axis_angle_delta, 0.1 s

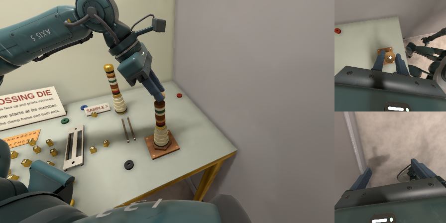R -32 -372 320, -19 -5 -98, -81 58 13, 110. L 390 164 1064, 19 -47 -87, -93 -37 0, 30. Base. Head 21 42. Camera 107 30 1276, 69 27 -67, 36 -93 0

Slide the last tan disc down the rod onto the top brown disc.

right position: 0.0 0.0 0.0
left position: 0.0 0.0 -0.5; gripper: 2.0
base: 0.0 0.0 0.0
head: 0.0 -0.1
